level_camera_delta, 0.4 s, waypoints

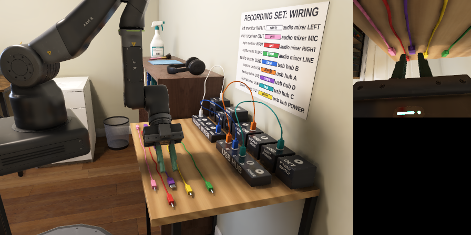R -21 356 586, 19 71 -68, 96 0 27, 23. Base. Camera 1153, 0 34 94, 100 0 0

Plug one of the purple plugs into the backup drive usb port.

R506517483500500499500 B500500500
